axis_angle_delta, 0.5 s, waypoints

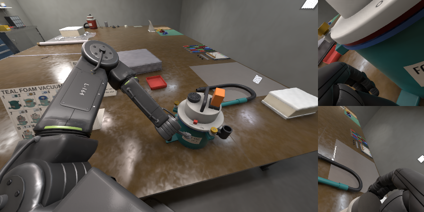R 544 -345 421, 26 5 -96, 94 19 26, 36, tips 12 13 104, 20 61 105, 5 62 105, -9 36 47, -18 35 42. L 434 131 99, 3 3 -100, -96 -28 -4, 24, tips 12 -19 104, 20 -56 105, 5 -57 106, -9 -36 47, -18 -35 43. Base. Head 28 43. Camera 127 37 569, 65 34 -68, 46 -89 0

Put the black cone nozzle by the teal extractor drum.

right position: 0.0 0.0 0.0; rotation: -0.98 -0.18 0.01 0.1; gripper: 2.1; thumb: 0.5 3.9 -1.4; index: -0.3 -2.3 -0.8; middle: 0.0 -2.0 -0.9; ring: 0.0 0.0 0.0; little: 0.1 -0.1 0.1
left position: 0.0 0.0 4.5; gripper: 3.9; thumb: 0.0 0.6 0.0; index: 0.0 -0.9 0.0; middle: 0.0 -0.8 0.0; ring: 0.1 0.3 0.7; little: 0.1 0.2 0.7
base: 0.0 0.0 0.0
head: -0.1 0.0
